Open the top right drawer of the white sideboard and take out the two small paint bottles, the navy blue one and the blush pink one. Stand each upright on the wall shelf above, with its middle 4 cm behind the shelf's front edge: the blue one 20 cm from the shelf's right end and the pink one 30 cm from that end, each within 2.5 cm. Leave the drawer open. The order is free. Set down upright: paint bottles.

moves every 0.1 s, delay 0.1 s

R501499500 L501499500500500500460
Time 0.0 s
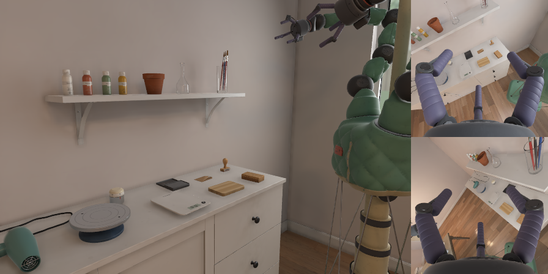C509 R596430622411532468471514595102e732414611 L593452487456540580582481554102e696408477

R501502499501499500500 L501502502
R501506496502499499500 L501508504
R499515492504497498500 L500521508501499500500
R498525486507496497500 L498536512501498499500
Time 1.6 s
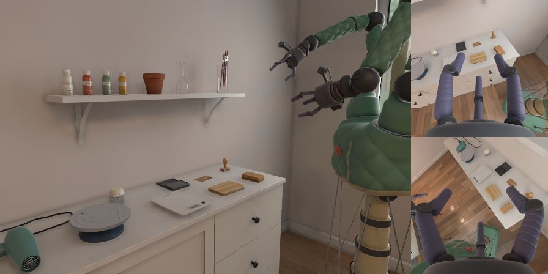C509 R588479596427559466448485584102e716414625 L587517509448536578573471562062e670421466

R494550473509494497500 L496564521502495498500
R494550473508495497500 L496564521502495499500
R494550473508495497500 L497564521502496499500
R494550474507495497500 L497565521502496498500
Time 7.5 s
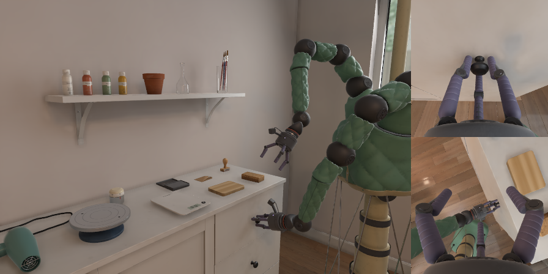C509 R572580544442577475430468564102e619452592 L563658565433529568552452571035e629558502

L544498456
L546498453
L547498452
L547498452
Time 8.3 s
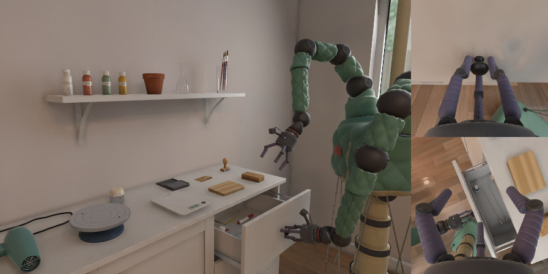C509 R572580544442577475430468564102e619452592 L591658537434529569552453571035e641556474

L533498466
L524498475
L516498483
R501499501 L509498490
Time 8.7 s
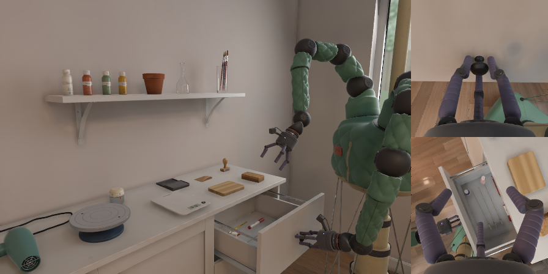C509 R572579544442577475430468564102e619452592 L603658525433529569552452571034e650556463

hold
hold
hold
hold
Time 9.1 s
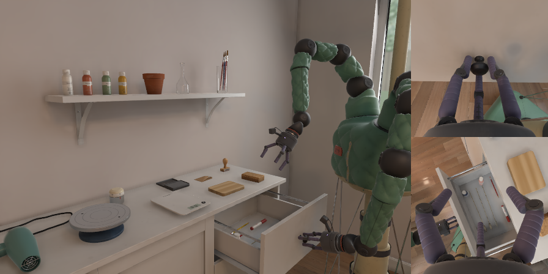C509 R572580544442577475430468564102e619452592 L605658523433529569552452571034e652556461

hold
hold
hold
hold
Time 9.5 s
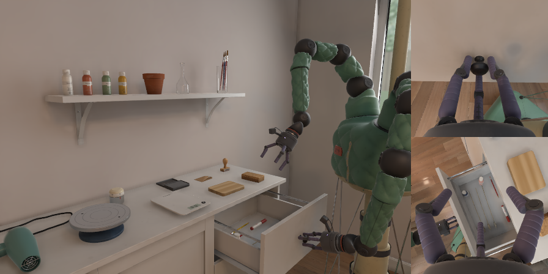C509 R572580544442577475430468564102e619452592 L605658523433529569552452571034e652556461

hold
hold
hold
hold
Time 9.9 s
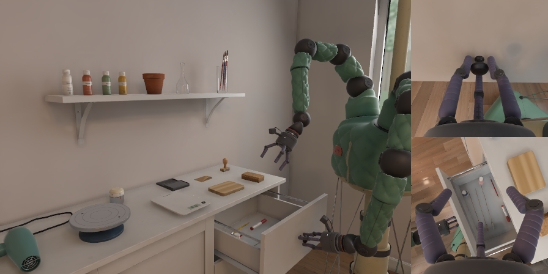C509 R572580544442577475430468564102e619452592 L605658523433529569552452571034e652556461

hold
hold
hold
hold
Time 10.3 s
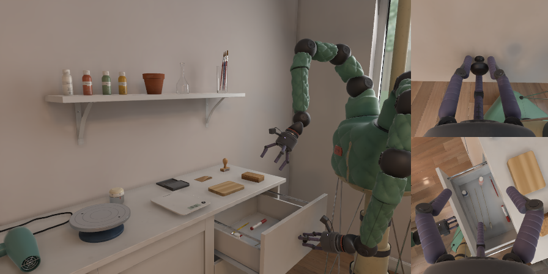C509 R572580544442577475430468564102e619452592 L605658523433529569552452571034e652556461

hold
hold
hold
hold
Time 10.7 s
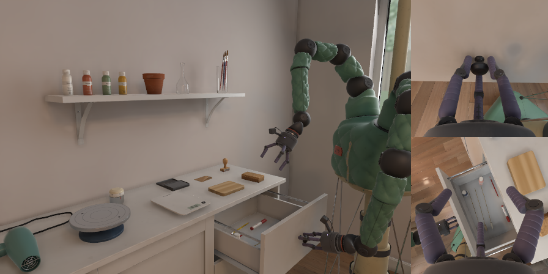C509 R572580544442577475430468564102e619452592 L605658523433528569552452571034e652556461

hold
hold
hold
L501498500500500500500
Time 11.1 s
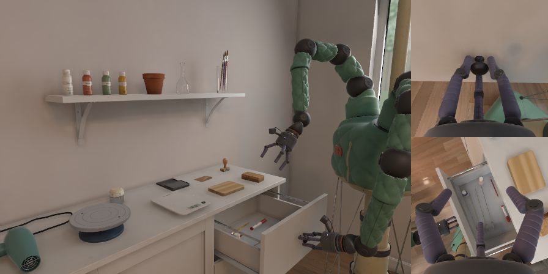C509 R572580544442577475430468564102e619452592 L605658523433528569552452571034e652556461

hold
hold
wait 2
L501498501
hold
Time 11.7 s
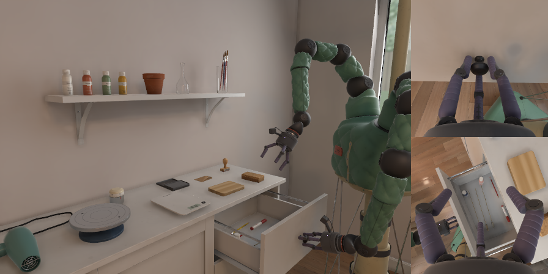C509 R572580544442577475430468564102e619452592 L605658523433528569552452571034e652556461

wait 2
R498504499500500500460 L501498501500500500527
R495512498500501499500
R488526494500502499500
R481538492501503499500 L501498500
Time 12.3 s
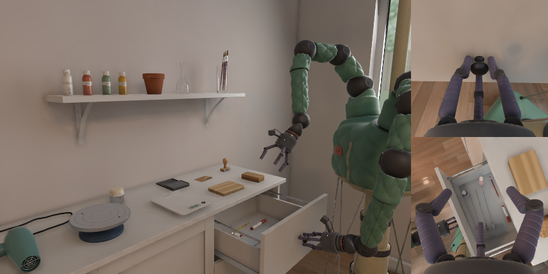C509 R570584543442578475430469564099e617456590 L605658523433528569552452570040e652556461

R476550489501504498500 L504497495
R473557488501504498500 L508496490499499499540
R472560487501505498500 L516493483499499499540
R473560487500505498500 L522491479
